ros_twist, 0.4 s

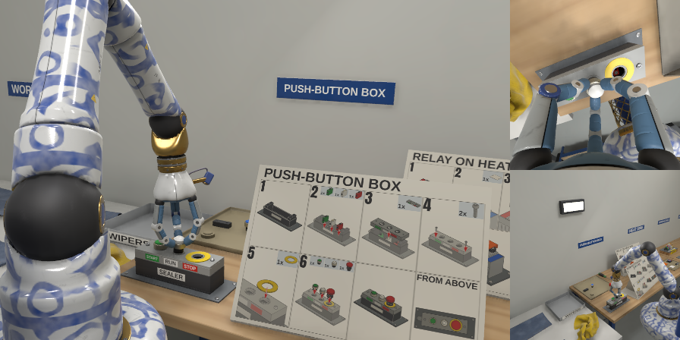R 461 36 95, -1 -9 -100, -86 -51 6, 20, tips 0 -17 145, 15 9 145, -17 10 145. Base. Camera -380 -376 468, 93 28 -23, 29 -96 3

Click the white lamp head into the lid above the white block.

twist: {linear: {x: 0.001, y: -0.001, z: -0.013}, angular: {x: 0.00, y: 0.00, z: 0.00}}
gripper: {position: 0.020}
thumb: {thumb_x: 0.000, thumb_y: 0.000, thumb_z: 0.000}
index: {index_x: 0.000, index_y: 0.000, index_z: 0.000}
middle: {middle_x: 0.000, middle_y: 0.000, middle_z: 0.000}
cmd_vel: {linear: {x: 0.000, y: 0.000}, angular: {z: 0.000}}
